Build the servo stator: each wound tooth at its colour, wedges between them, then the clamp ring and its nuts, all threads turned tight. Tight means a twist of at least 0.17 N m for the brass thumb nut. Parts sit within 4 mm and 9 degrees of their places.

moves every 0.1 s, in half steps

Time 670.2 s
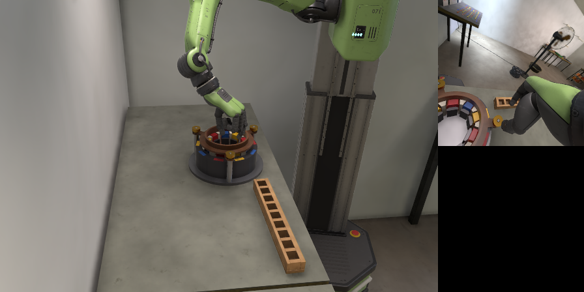C530 R510637503503600505590500456021t515521625i515573625m506543574r490540566e501539557

hold
hold
hold
hold
hold
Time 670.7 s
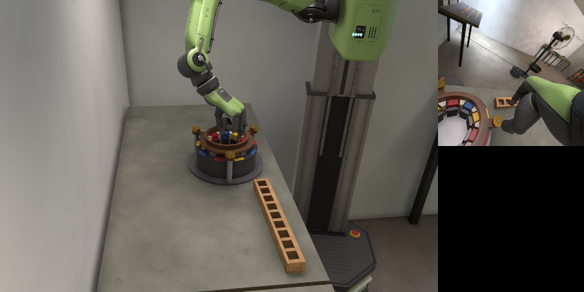C530 R510637503503600505590500456021t515521625i515573625m506543574r490540566e501539557

done
